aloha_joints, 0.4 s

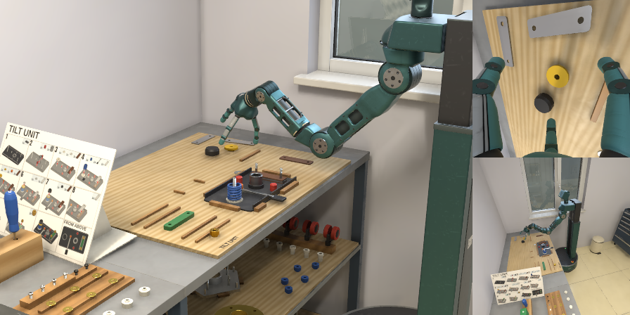R joints 2 37 92 -18 -67 -154, 694 -57 858, 43 -4 -90, -80 44 -40, 148, tips 0 -84 153, 73 42 153, -73 42 153. Torso joints 520. Base. Camera -613 2077 1629, 49 -81 -33, -85 -52 0
[0.037, 0.640, 1.607, -0.314, -1.161, -2.692, 1.00, 0.000, -0.084, 0.153, 0.073, 0.042, 0.153, -0.073, 0.042, 0.153, 0.520, 0.000, 0.000, 0.000]

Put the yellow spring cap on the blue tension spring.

[0.040, 0.828, 1.349, -0.301, -1.331, -2.723, 0.85, 0.000, -0.070, 0.152, 0.060, 0.035, 0.152, -0.060, 0.035, 0.152, 0.520, 0.000, 0.000, 0.000]
